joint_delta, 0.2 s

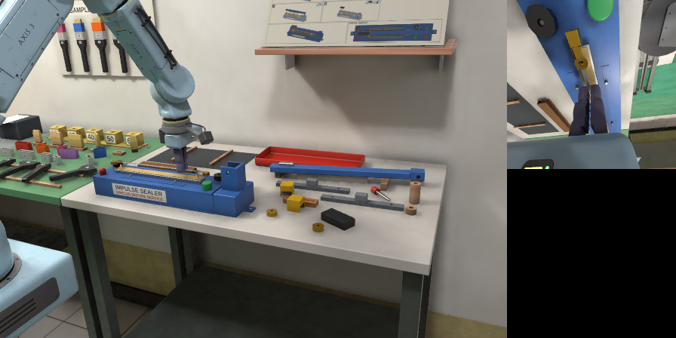R joints 10 39 -1 107 -10 39 -111, 549 -90 89, 0 0 -100, -100 0 0, 3. Torso joints 527. Base. Camera -286 -693 454, 84 41 -35, 42 -90 -5

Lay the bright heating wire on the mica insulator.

R500504500502502493503497
